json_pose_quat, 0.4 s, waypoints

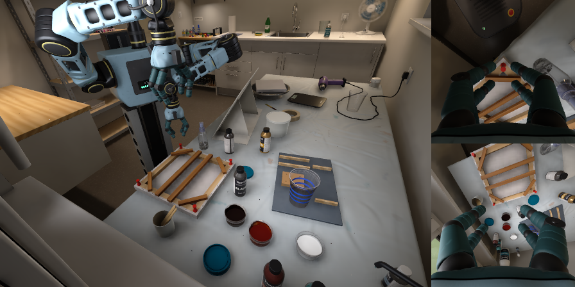R 512 -116 387, 1 0 -100, -3 100 0, 55, tips 19 -36 131, 19 36 131, -19 36 131, -19 -36 131. L 264 -1 100, 3 -2 -100, 43 90 0, 22, tips 18 19 131, 19 -19 131, -19 -23 131, -19 23 131. Base. Camera 1022 -389 602, -64 52 -57, 66 75 -6
{"right": {"position": [0.512, -0.116, 0.387], "rotation": [0.003, -0.014, 1.000, 0.000], "gripper": 0.055, "thumb": [0.019, -0.036, 0.131], "index": [0.019, 0.036, 0.131], "middle": [-0.019, 0.036, 0.131], "ring": [-0.019, -0.036, 0.131]}, "left": {"position": [0.264, -0.001, 0.100], "rotation": [0.016, 0.221, 0.975, -0.005], "gripper": 0.022, "thumb": [0.018, 0.019, 0.131], "index": [0.019, -0.019, 0.131], "middle": [-0.019, -0.023, 0.131], "ring": [-0.019, 0.023, 0.131]}, "base": [0.000, 0.000, 0.000]}

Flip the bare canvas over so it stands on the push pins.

{"right": {"position": [0.520, -0.109, 0.348], "rotation": [0.002, -0.256, 0.967, 0.001], "gripper": 0.050, "thumb": [0.019, -0.033, 0.131], "index": [0.019, 0.034, 0.131], "middle": [-0.019, 0.034, 0.131], "ring": [-0.019, -0.034, 0.131]}, "left": {"position": [0.264, -0.002, 0.100], "gripper": 0.023, "thumb": [0.018, 0.020, 0.131], "index": [0.019, -0.020, 0.131], "ring": [-0.019, 0.023, 0.130]}}
